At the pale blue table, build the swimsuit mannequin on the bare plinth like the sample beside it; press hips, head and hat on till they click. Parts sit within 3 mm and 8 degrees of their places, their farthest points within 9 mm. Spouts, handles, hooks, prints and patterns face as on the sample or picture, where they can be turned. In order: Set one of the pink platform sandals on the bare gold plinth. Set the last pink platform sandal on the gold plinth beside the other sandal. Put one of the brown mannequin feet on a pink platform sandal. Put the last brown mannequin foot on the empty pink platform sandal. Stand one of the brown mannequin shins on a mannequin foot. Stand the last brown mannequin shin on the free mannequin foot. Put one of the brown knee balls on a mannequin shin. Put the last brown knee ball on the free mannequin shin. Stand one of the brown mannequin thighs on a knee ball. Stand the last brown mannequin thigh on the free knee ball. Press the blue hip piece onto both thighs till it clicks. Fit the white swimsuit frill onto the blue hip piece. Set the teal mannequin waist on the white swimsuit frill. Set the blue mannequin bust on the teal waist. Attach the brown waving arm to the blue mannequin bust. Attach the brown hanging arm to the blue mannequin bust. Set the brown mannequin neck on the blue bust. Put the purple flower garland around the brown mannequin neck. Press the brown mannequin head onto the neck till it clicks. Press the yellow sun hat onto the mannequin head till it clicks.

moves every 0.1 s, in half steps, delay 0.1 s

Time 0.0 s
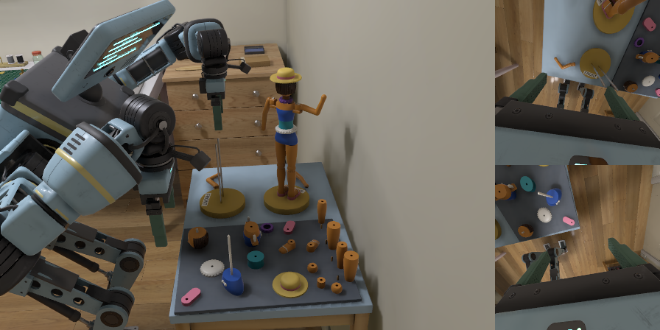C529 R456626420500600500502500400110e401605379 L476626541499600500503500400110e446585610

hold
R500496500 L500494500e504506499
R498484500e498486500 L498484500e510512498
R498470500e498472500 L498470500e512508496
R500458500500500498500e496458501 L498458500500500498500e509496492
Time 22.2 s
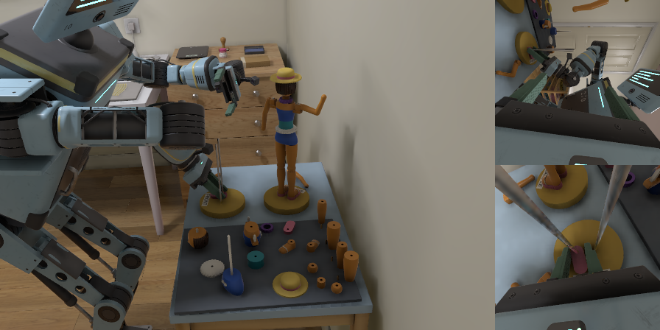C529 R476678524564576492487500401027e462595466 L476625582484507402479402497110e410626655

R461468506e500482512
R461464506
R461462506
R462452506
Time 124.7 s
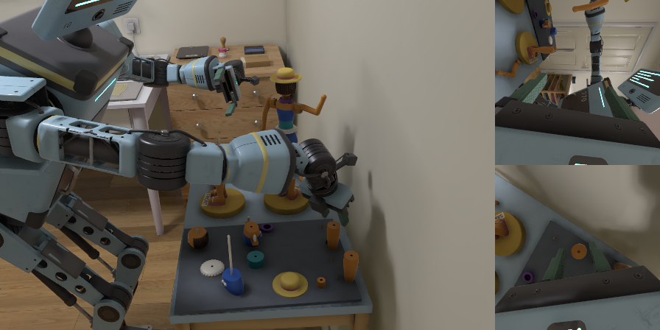C529 R547662467529591530572500430044e457597432 L476625583484507402479402497110e410625655

R500530500
R500542500
R502544500
R500536498
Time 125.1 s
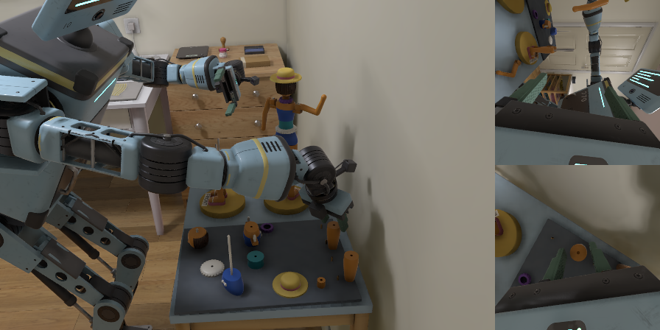C529 R547667467529591530572500431044e457600433 L476625583484507402479402497110e410625655

R500520500
R500508500
hold
hold
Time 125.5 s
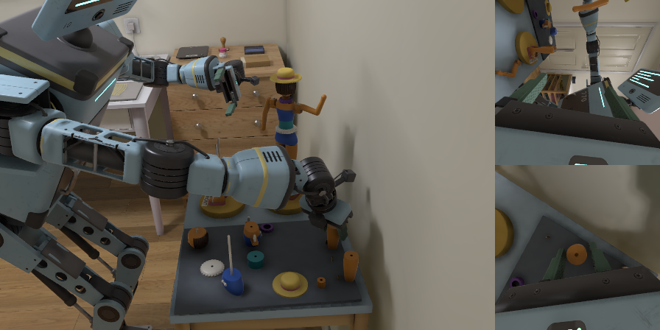C529 R546673467529591530572500431044e458603435 L476625583484507402479402497110e410625655

R500500500500500500485
hold
hold
hold
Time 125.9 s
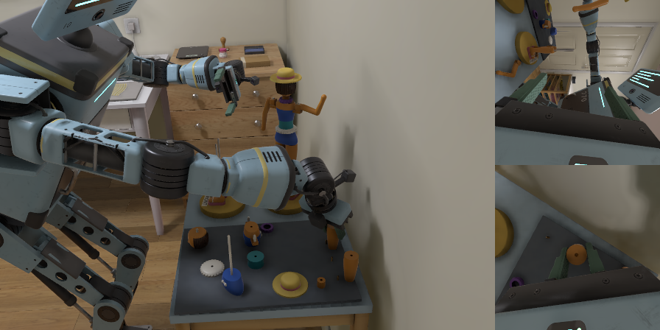C529 R546673467529591530572500431031e458603435 L476625583484507402479402497110e410625655

R500496500
R500480500
R500458498e504468485
R500432500
R496414503
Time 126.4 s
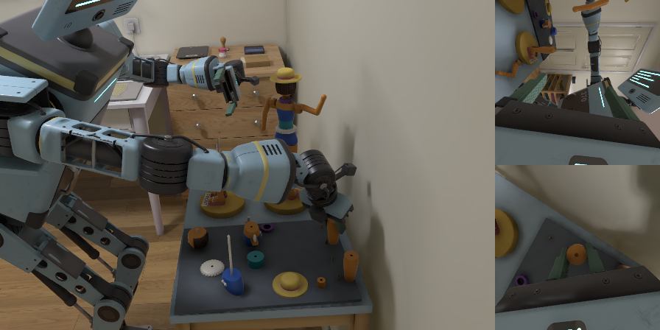C529 R547668467529591530572500431031e458600433 L476625583484507402479402497110e410625655

R486404512500498500500
R473404523500494502500
R459412535500492502500e485438468
R446424545500492500500
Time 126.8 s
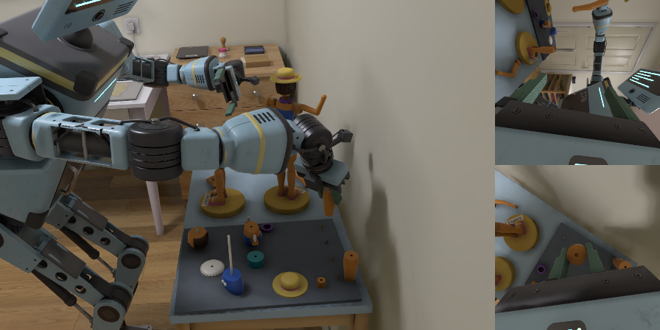C529 R544649469528591530573500432031e456589427 L476625583484507402479402497110e410625655

R436438553498490500500
R428450558500488502500
R425460563500488502500
R423468565500488500500e488468488
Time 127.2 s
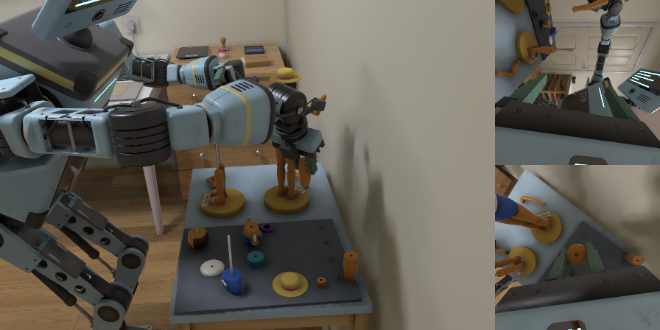C529 R528633482526591532578500438031e452578420 L476625583484507402479402497110e410625655

R422470569500486500500e491468495
R420472568500486502500e494474499
R421474565500486502500e494472503
R421474565500488502500
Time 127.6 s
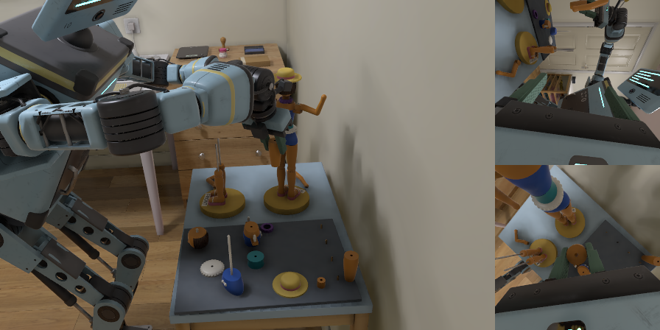C529 R511627496523591534584499446031e450571418 L476625583484507402479402497110e410625655

R420474568500488502500
R420472568502486500500
R422474567502486500500e503474522
R423476565500488500500e504470528
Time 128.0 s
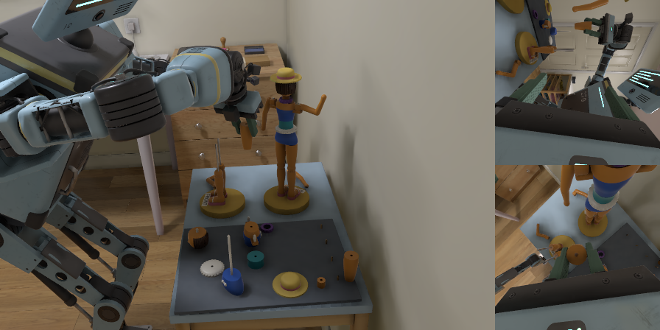C529 R494621511519591537589500454031e450566421 L476625583484507402479402497110e410625655

R425482563500488500500e505472530
R432492557502488502500e507482531
R450502542502492502500
R468514525500494500500
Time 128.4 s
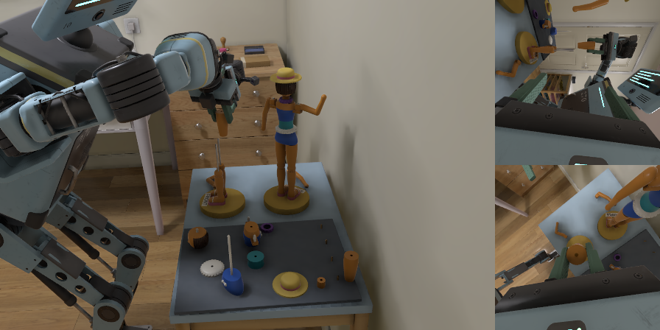C529 R478618524516591539593500462031e451560427 L476625583484507402479402497110e410625655

R486512512
hold
hold
hold
hold
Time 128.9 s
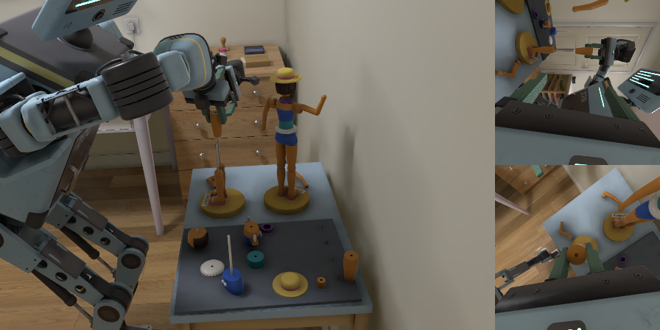C529 R476620526515591539593500464031e452560430 L476625583484507402479402497110e410625655

R502504500
R502510500
R500514500
R500514500
R500518498
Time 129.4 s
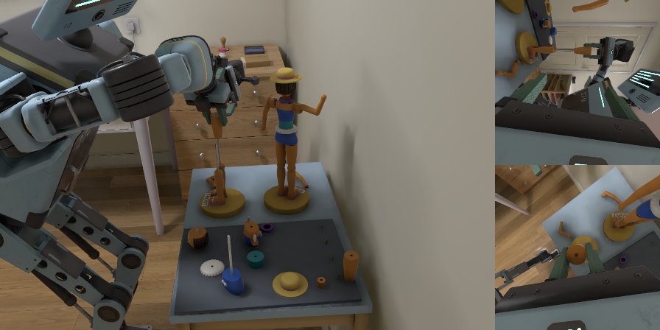C529 R476621526515591539593500464031e452561430 L476625583484507402479402497110e410625655

R500526498
R500542500
R500556500
R500562500e509524505
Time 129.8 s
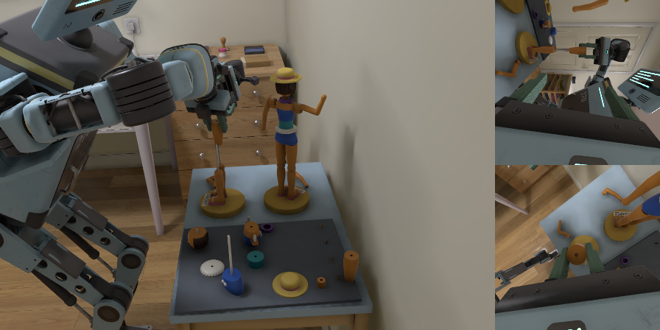C529 R476628526515591539593500464031e453564430 L476625583484507402479402497110e410625655

R500560500e509524505
R500544500e507518503
R500528500
R500520500
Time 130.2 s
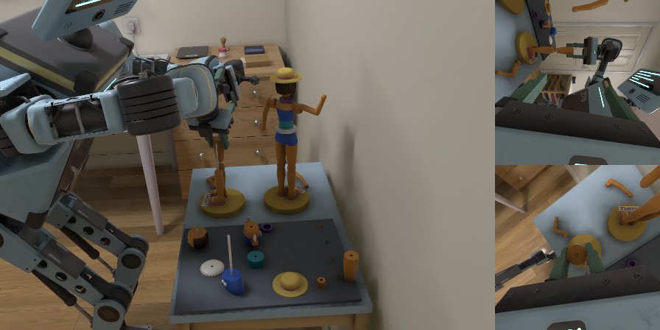C529 R476640526515591539593500464031e455569431 L476625583484507402478402497110e410625655

R500512500
R500508500
R500504500500500502500
hold
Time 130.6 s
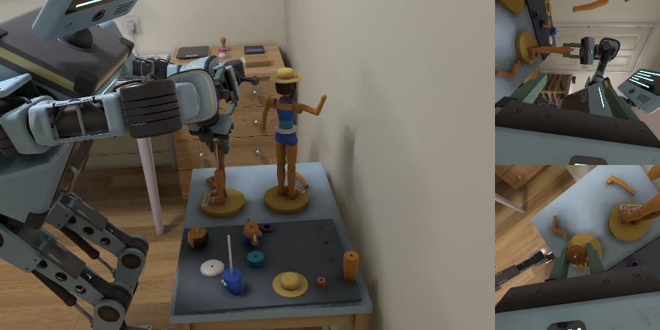C529 R476642526515591539593500464031e456571431 L476625583484507402479402497110e410625655

hold
R500504500500500500513
hold
hold
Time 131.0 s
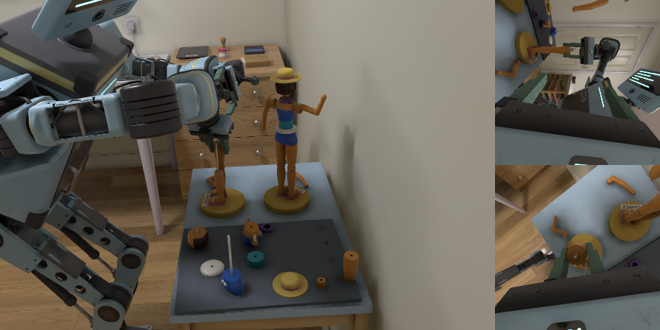C529 R476643526515591539593500464039e456571431 L476625583484507402479402497110e410625655

hold
R500496500
R500480500
R500460500
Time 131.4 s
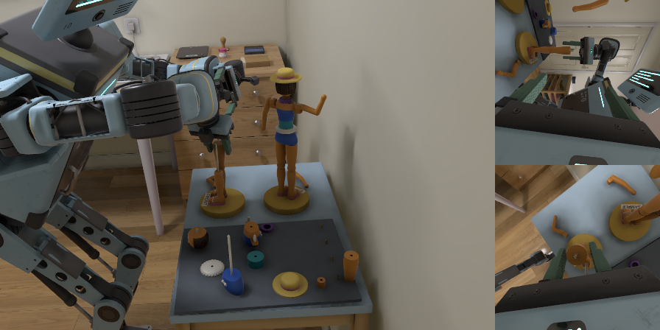C529 R476642526515591539593500464044e456571431 L476625583484507402479402497110e410625655

R500446500
R502438498
R505424493500502500500e484460490
R514416484498506500500e480454487
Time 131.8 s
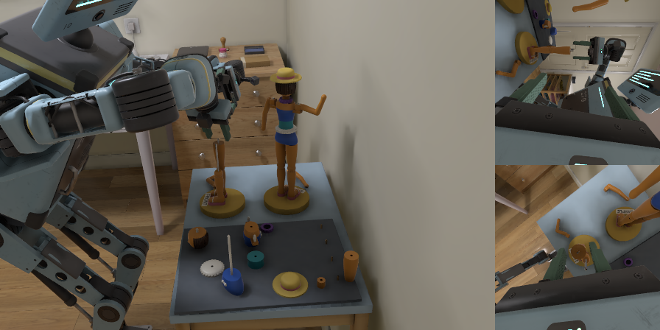C529 R476630526515591539593500464044e454567430 L476625583484507402479402497110e410625655

R538432458496518503500e478468475
R560460432497526505500e478486463
R572486416497532505500
R575504413496534503500
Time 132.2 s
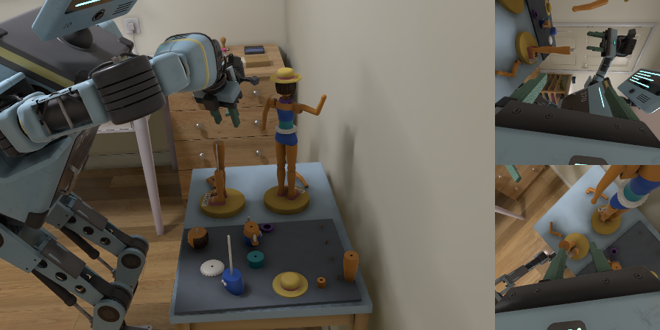C529 R485617515519592535587501450044e450560425 L476625583484507402478402497110e410625655

R575514413496534503500
R575514413496534503500e488508474
R575514413496534501500
R575512413498532498500
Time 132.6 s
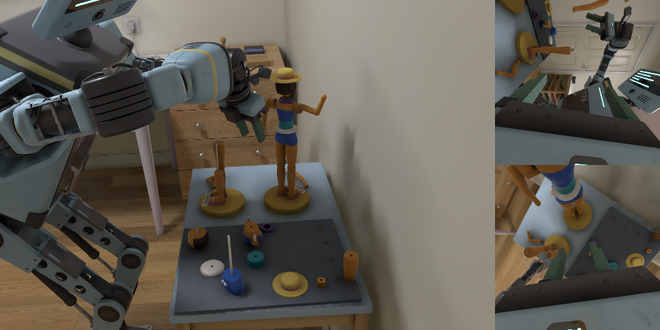C529 R502620496524593527571502430044e447562417 L476625583484507402479402497110e410625655

R575514413498532498500
R575514413498534500500e499512492
R574514415498534498500e499508496
R572514416499534496500e504510499
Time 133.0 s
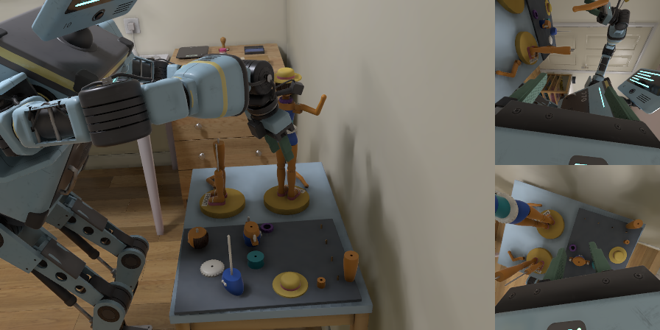C529 R518623477530593519552500414044e446565414 L476625582484507402479402497110e410625655

R572520416499532496500
R570526418499532496500
R567534423499530496500
R565538427499528496500
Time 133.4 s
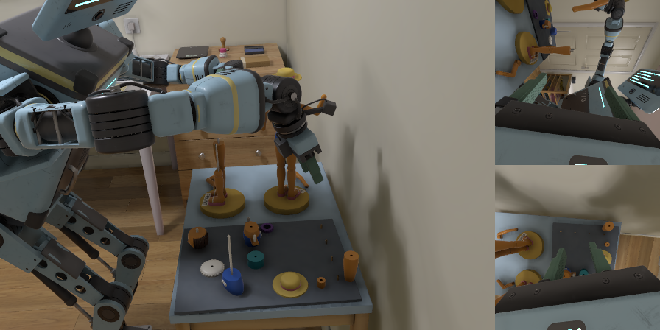C529 R533628459536593510529499404044e447569414 L476625583484507402479402497110e410625655

R560548432501526496500
R555558439501524496500e518536521
R546568448501522496500e518540523
R538576458499518496500e518546525
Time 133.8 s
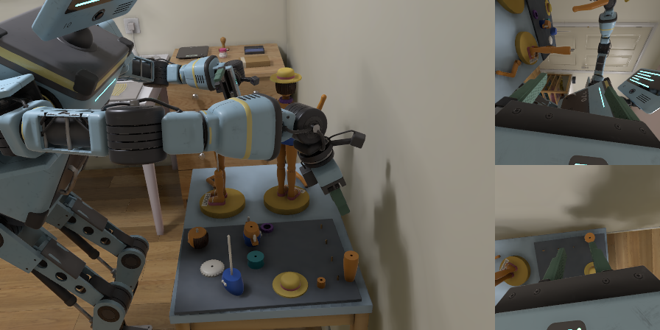C529 R546639444539592504511500401044e451577418 L476625582484507402479402496110e410625655

R527584469499512496500e518552523
R519582481499508496500e516550522
R511570490
R505550495
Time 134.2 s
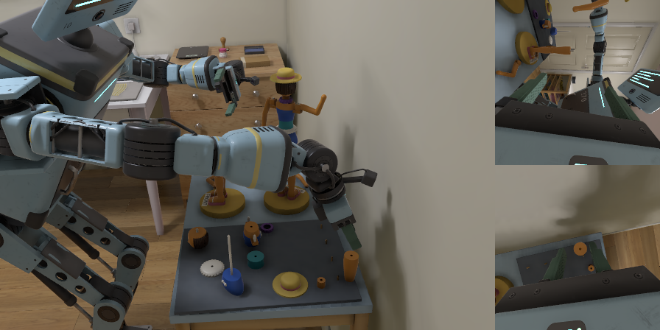C529 R551657438541591500502499400044e455587424 L476625582484507402479402497110e410625655

R502526498
R500508500
hold
hold
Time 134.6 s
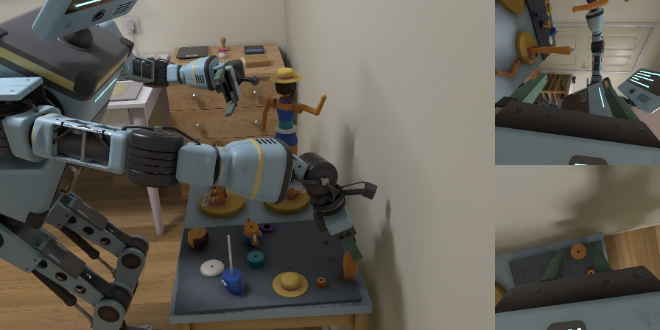C529 R552662438542591500502499400044e455592425 L476625583484507402479402497110e410625655

hold
R500516500
R498530502502500502500
R498542502
R500542502
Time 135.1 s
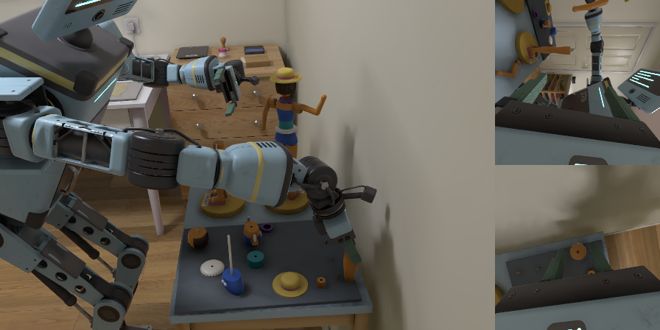C529 R551665438541591501502500400044e455594426 L476625583484507402479402497110e410625655

R500534502
R500520500
R500510498
hold
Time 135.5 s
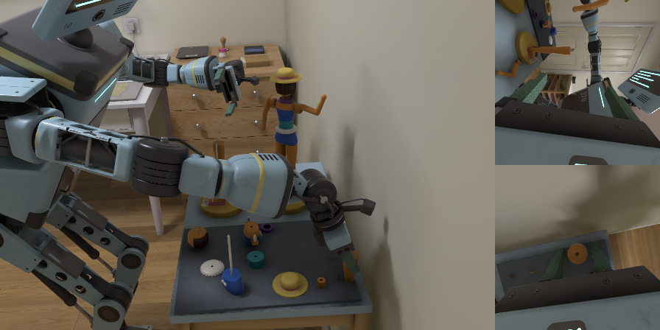C529 R551672438541591501502500400044e456599428 L476625583484507402479402497110e410625655

hold
hold
R500498502500500500485
hold
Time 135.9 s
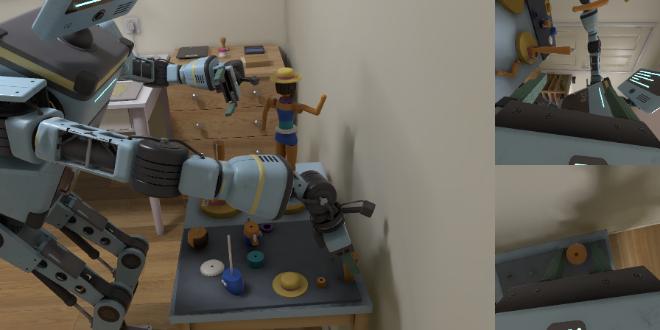C529 R551672438541591501502500400043e456599428 L476625583484507402479402497110e410625655

R500500500
hold
R500488500
R500468500
R493444505500498500500e494454477
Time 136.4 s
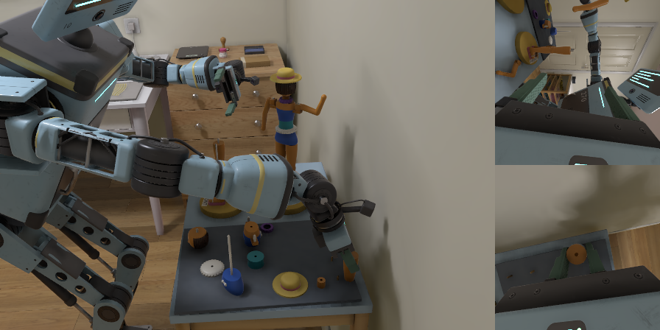C529 R551672438541591501502500400031e456598428 L476625583484507402479402497110e410625655

R479430518500492500500
R459430537498484502500
R438444556499476504500
R426454567499472504500
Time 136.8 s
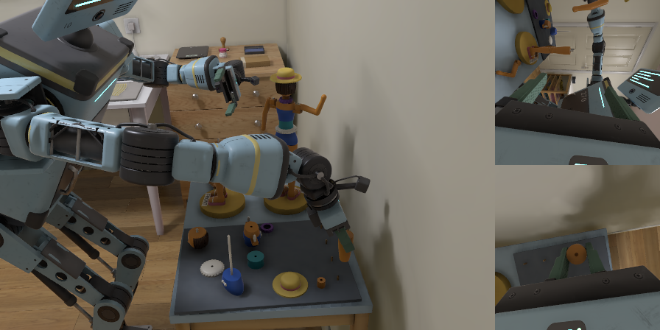C529 R548660441541591502506500400031e453587420 L476625583484507402479402497110e410625655

R420460571499470504500e474454464
R421460573499468504500
R423460573499468504500
R425460573501466504500
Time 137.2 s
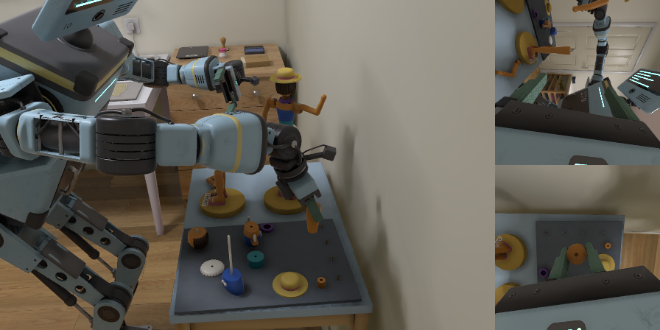C529 R530649457537592510530499405031e447577412 L476625583484507402479402497110e410625655

R425460575501466504500e486470490
R425458577501468504500
R425458577500468502500
R425460577502466502500
